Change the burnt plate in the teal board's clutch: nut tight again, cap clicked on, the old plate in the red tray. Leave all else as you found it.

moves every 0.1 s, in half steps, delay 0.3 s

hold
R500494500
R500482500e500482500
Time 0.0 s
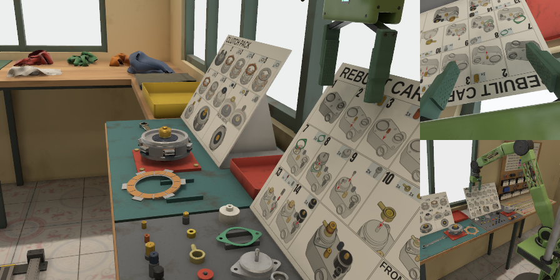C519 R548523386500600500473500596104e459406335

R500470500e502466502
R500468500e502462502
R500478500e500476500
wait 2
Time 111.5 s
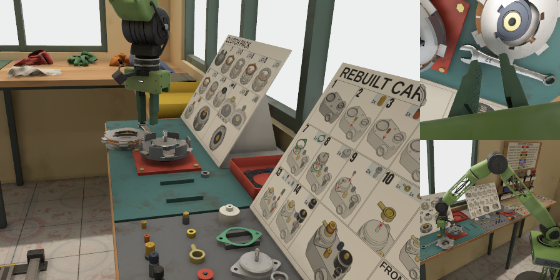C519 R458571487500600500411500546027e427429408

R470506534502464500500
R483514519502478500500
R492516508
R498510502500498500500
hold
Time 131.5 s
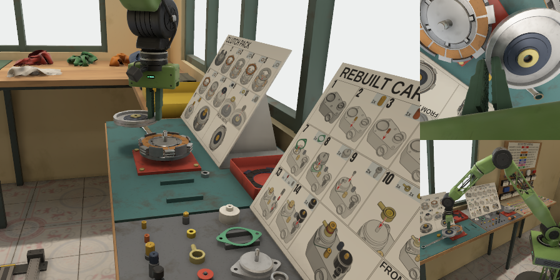C519 R468565472500600500401500512007e431422398

R545488472500464500500
R531500480500474500500
R521510487500484500500
R510516493500492500500
R504516498
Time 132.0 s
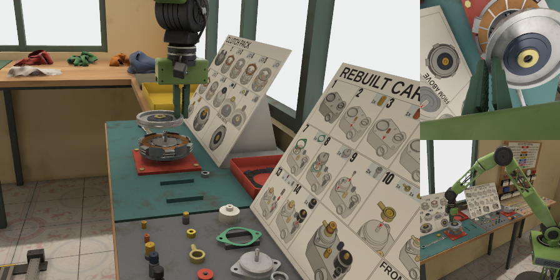C519 R483561462500600500405500470007e439419390

hold
hold
R498498498
hold
hold
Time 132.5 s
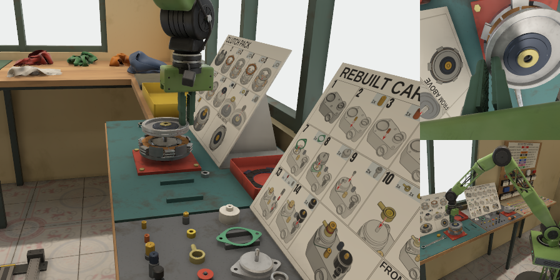C519 R485565461500600501407500464007e442420390

R500498500
R500502500
R498508500
R498512500
R498514500
R500516500
R500518500
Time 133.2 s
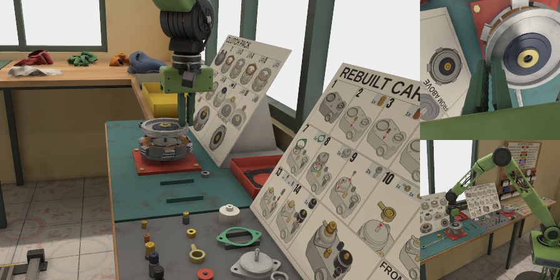C519 R485566461500600501407500464007e442421391

R500516500
R500512500
R500508500
hold
hold
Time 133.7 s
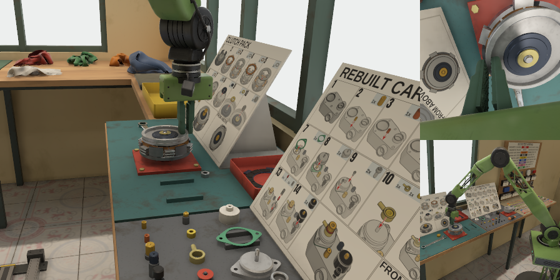C519 R485570461500600500407500464007e443423393

hold
R498500500500498500510
R498500500500498500506
hold
hold
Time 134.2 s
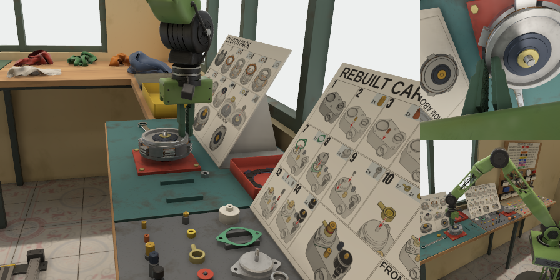C519 R485572461500600500407500464007e444424394

R502494500
R502484498
R502472494500498500500
R505462488500492500500
R511468477500482500512
R518484463498474500500
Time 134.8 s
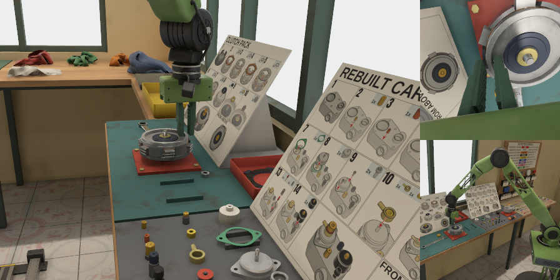C519 R485570461500600501407500464013e443423393

R527502449498462500500
R537518434500452500500
R536528428500448500500
R533532436498454500500
R526538451498464500500
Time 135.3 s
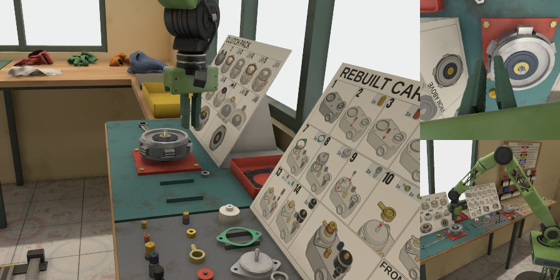C519 R489564453500600500416500446013e444418386

R518550467500476500500
R509550482500486500500
R504538492
R500522498
R500510500500500500500
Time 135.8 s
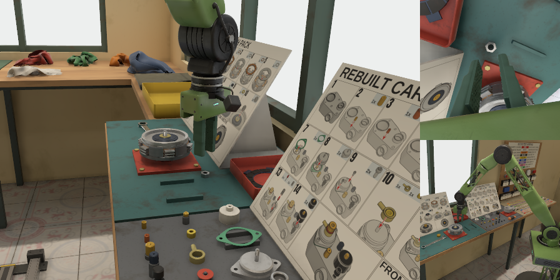C519 R497574438500600500442500419025e453420382

hold
hold
hold
R500512502
R500522502
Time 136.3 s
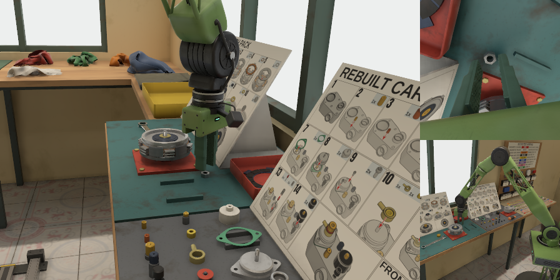C519 R497580437500600500444500417025e455423385

R500526500
R500520500
R500514500
hold
hold
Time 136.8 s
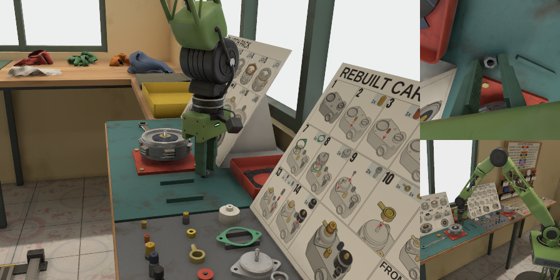C519 R497584437500600500444500417025e457425386

R500500500500500500475
hold
hold
hold
hold
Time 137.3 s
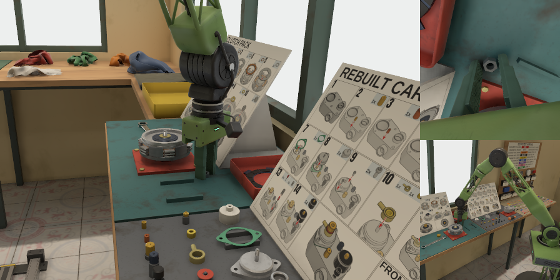C519 R497585437500600500444500417024e457426387

hold
hold
hold
R500490500
R498478500
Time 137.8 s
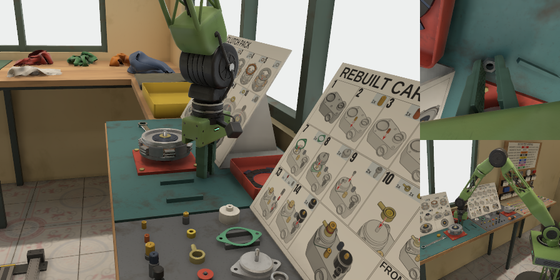C519 R497585437500600500444500417016e457426387

R496458502500494500500
R492444508500486500500
R485440513500474500500
R475448519500462500500
R467462528500446500500
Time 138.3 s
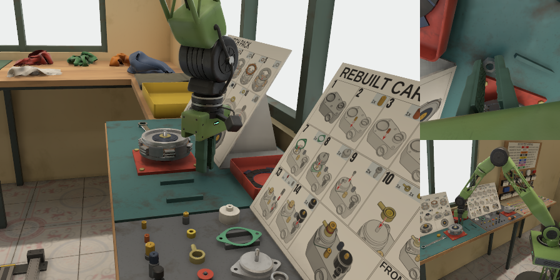C519 R497581438500600500445500416015e455423385

R460472534500432500500
R458480536500428500500
R456480536500428500500
R456480536500426500500
R456482536500426500500
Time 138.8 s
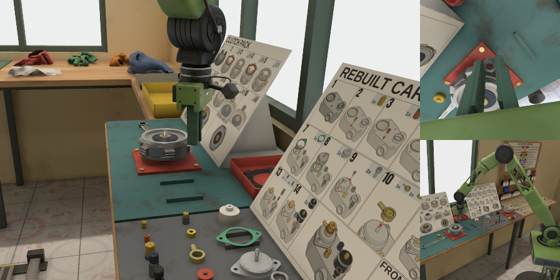C519 R490568444500600500484500401015e446417383

R460482534500432500500
R463486530500442502500
R473496523500456502500
R483508515500470500500
R490516509500482500500
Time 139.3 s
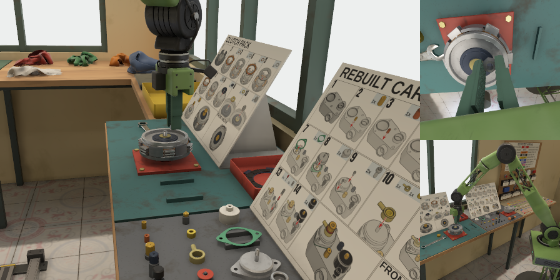C519 R479564452501600500543500410015e438415386

R496518502
R500512500
R500504500
hold
hold
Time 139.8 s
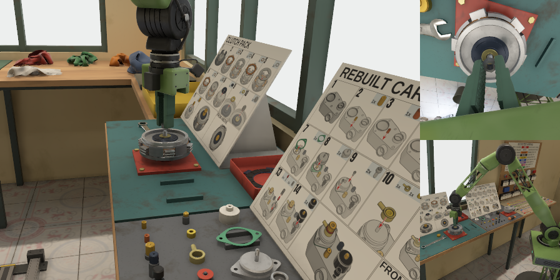C519 R474565457500600500569500428015e436416389

R500504500
R500510500
R500512500
R500510500500498500500
R500506500
R500504500500502500500
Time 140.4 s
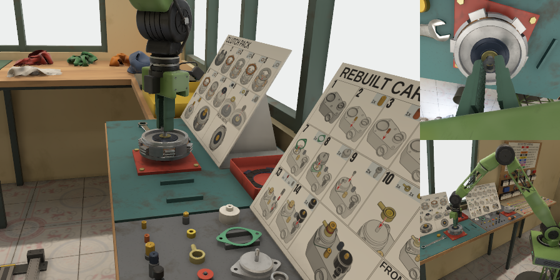C519 R474566457500600500569500428015e436417390

R502502502500518500500
R502502502500538500500
R502502502500558498500
R500502502500572498500
R500502502500580500500
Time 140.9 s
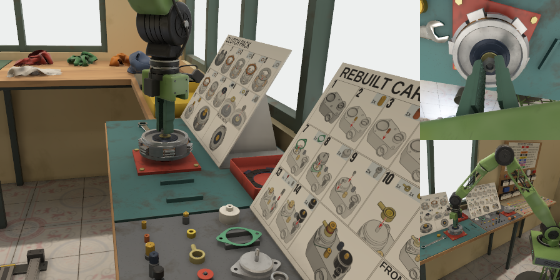C519 R474568457500600500566500425015e436418390

R502502502500582500500
R502502502500582498500
R502502502500580498500
R502502502500580498500
R502502502500582500500
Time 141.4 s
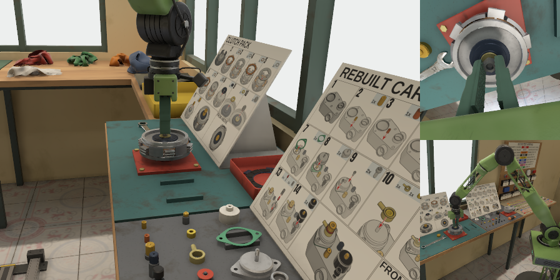C519 R474568457500600500507500400015e436418390

R502502502500582500500
R502502502500580498500
R500502502500580498500
R500502502500582498500
R502502500500582498500
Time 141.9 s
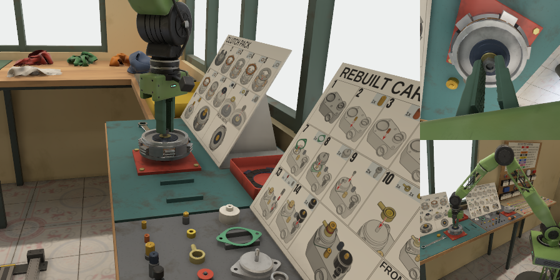C519 R474568457500600499438499422015e436418390

R502502500500580498500
R502502500502580500500
R500502502502582500500
R500502502500582498500
R500502500500580498500
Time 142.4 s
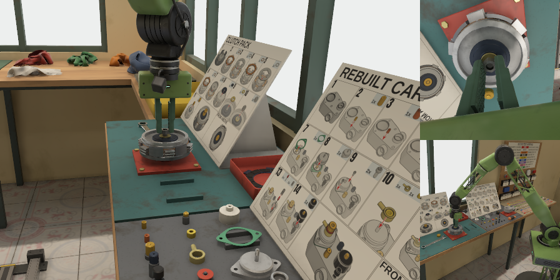C519 R474568457500600499401500485015e436418391

R500502500500580500500
R502502500500580500500
R500502500500580498500
R500502500500580498500
R500500502500580500500
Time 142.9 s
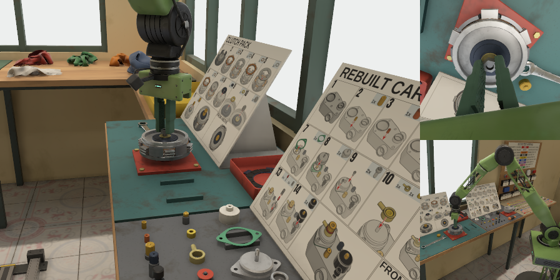C519 R474568457500600500417500556015e437418390

R500500500500580500500
R500500500500580498500
R500500500500580500500
R500500502500580500500
R500500502500578498500
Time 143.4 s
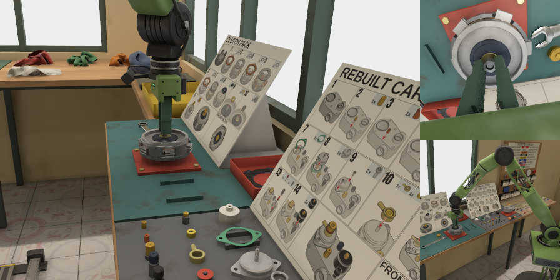C519 R474568457500600500477500597015e437418390

R500500502500578498500
R500500502500580500500
R500500502500580500500
R500500502500580498500
R500500502500580498500
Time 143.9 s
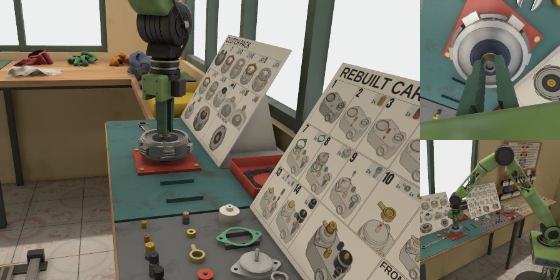C519 R474568457500600499549500587015e436418390

R500500502500580498500
R500500502502580500500
R500500502502578500500
R502498502500564498500
R500496502500548498500
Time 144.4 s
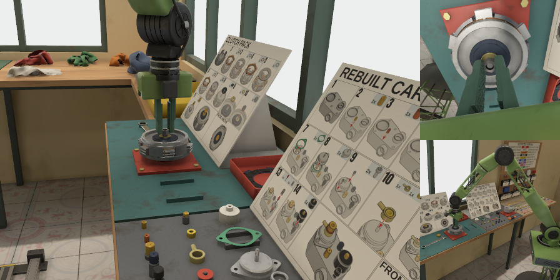C519 R474568457500600499595500531015e436418390

R500496502502528498500
hold
hold
R500498502
R500500502500500500510
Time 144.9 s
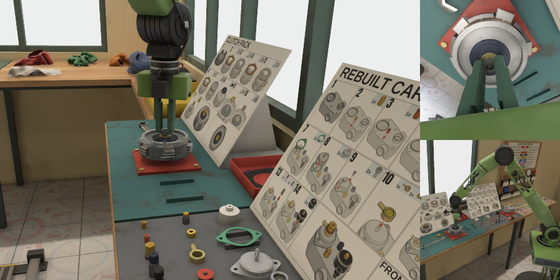C519 R474568457500600500598500479015e436418390

R500500502500500500509
hold
hold
R500500500500496500500
R500500500500480500500
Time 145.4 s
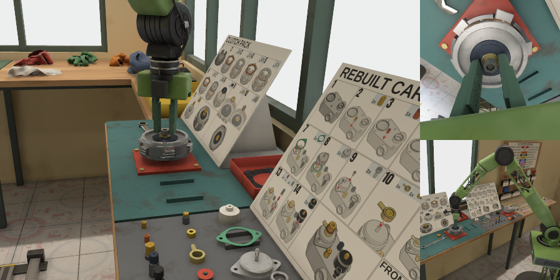C519 R474568457500600499598500479026e436418391

R500500500500462500500
R500500498500440500500
R500500498500426500500
R500500500500420500500
R500500500500418500500
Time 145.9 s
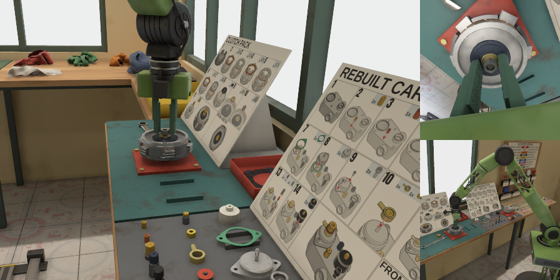C519 R474568457500600500600500493025e436418391

R500500500500418500500
R502500500500418500500
R502500500500418500500
R500500500498418502500
R498500500498418500500
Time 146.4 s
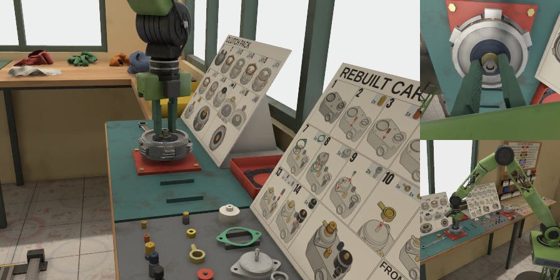C519 R474568457501600500583500555025e436418390

R500502500500418500500
R500500500500418500500
R502500500500418500500
R500500500500418500500
R500500500500418502500
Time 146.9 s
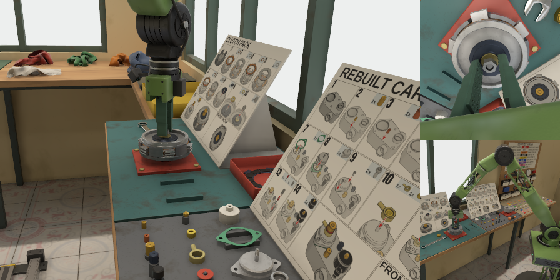C519 R474568457500600500514500599025e436418391

R500500500498418500500
R500500500500418500500
R498498500500418500500
R500500500500418500500
R500500500500418500500
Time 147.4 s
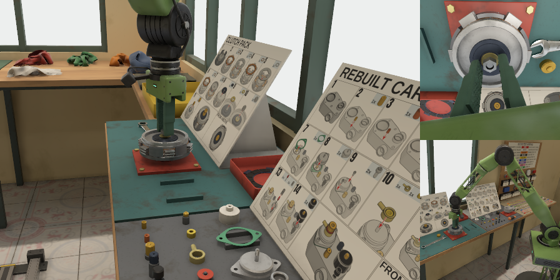C519 R474568457500600500442501581025e436418391

R500500500498418500500
R500500500498418500500
R500500500500418500500
R502500500500418500500
R500500500500418500500
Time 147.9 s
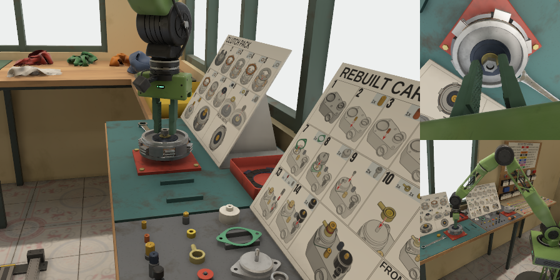C519 R474568457500600500402501518025e436418390

R500502500500418500500
R500500500500418500500
R500500500500418500500
R500500500498418500500
R500500500498418500500
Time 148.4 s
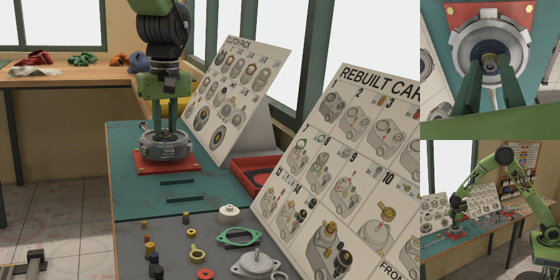C519 R474568457501600500416500445025e436418390

R500500500500418500500
R500500500500418500500
R500500500500420500500
R500500500500434500500
R500500500500450500500
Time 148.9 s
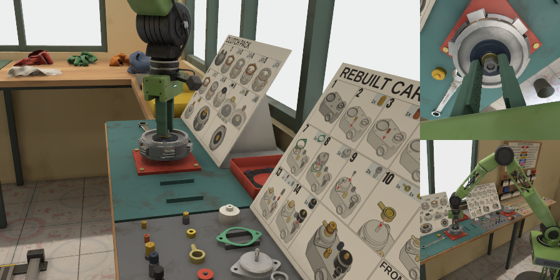C519 R474568457501600500478500402025e436418391

R500500500500472500500
hold
hold
R500500500500500500475
hold
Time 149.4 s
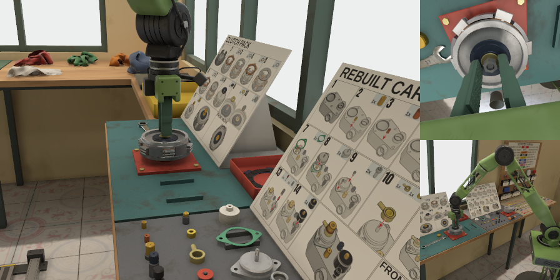C519 R474568457501600500531500405025e436418390

hold
hold
hold
hold
R500498500500504500500
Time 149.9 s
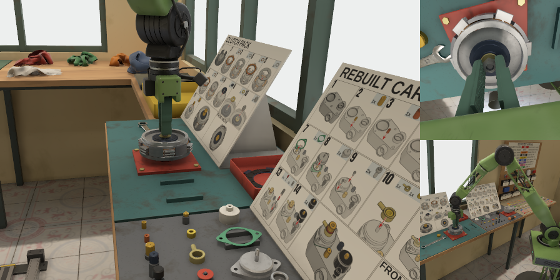C519 R474568457501600500531500405016e436418390

R500498500500520500500
R500498500500538500500
R500498500500558500500
R500498500500574500500
R500498500500582500500
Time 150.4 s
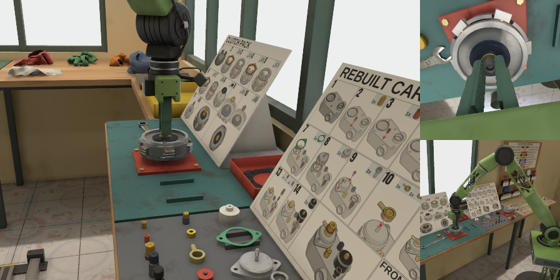C519 R474568457501600500525500403015e436418390

R500498500500582500500
R500498502500582500500
R500498502502582500500
R500498502502582500500
R500498502500582500500
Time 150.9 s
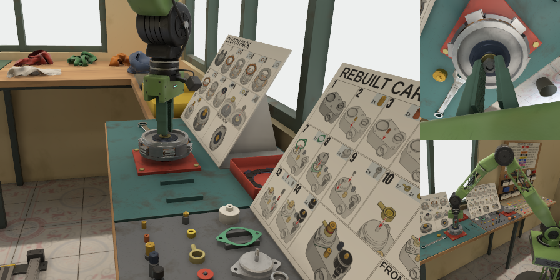C519 R474568457501600499461500408015e436418391

R500498502500582500500
R500498502502582498500
R500498502500582498500
R500498502500582500500
R500500502502582498500
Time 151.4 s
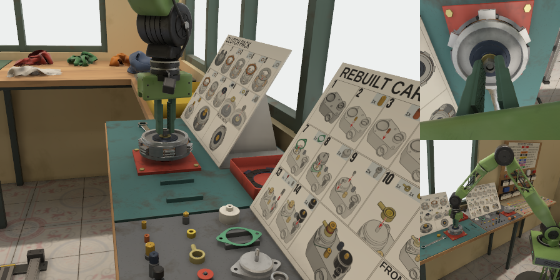C519 R474568456500600499408500461015e437418391

R500500502502582498500
R500498502500582500500
R502498502500582500500
R502498502502582498500
R500498502500582498500
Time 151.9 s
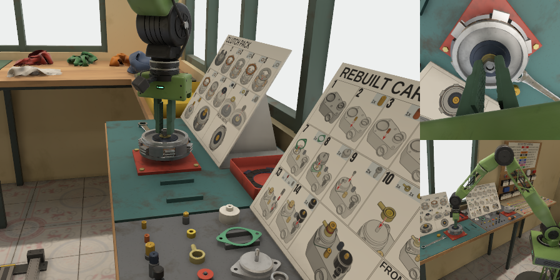C519 R474568456500600499407500536015e437418391

R500498502500582498500
R502498502502582498500
R502498502500582498500
R502498502500582498500
R502498502500582498500
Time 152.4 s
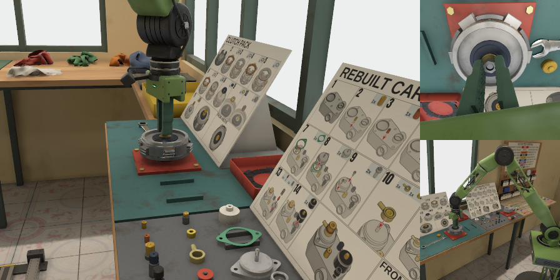C519 R474568457500600499457501590015e437418391

R502498502500584498500
R502498500500584498500
R502498500500582498500
R502500500500582498500
R502500500500582498500
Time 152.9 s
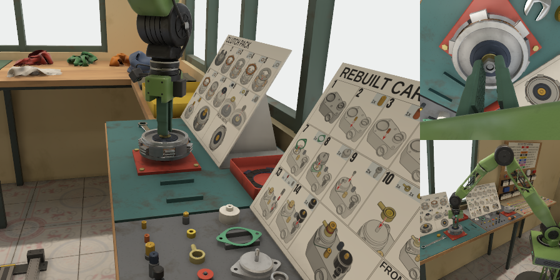C519 R474569457500600499532501595015e437418391

R502498500500582498500
R502498500500582498500
R502498500500582498500
R500498500500580498500
R500498500500566498500
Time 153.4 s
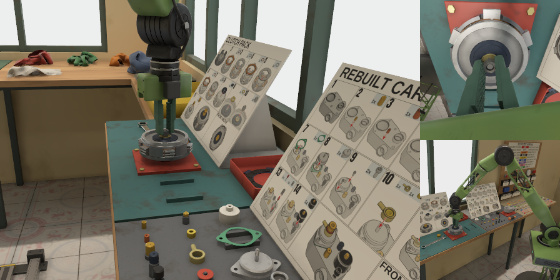C519 R474569457500600500589500546015e437418391

R500500500500550500500
R502498500500528500500
hold
hold
R500498500500500498510
